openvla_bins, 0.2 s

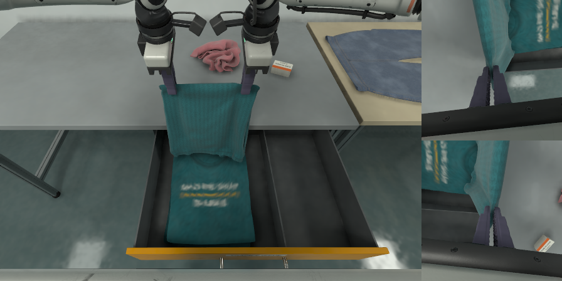R 96 -146 572, 0 44 90, -1 -90 44, 7. L -106 -145 571, 0 43 90, 0 90 -43, 7. Base. Head 0 54. Camera 718, 0 -58 -81

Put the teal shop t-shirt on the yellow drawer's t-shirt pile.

128 139 128 128 128 128 8 128 139 128 128 128 128 11 128 128 128 128 128
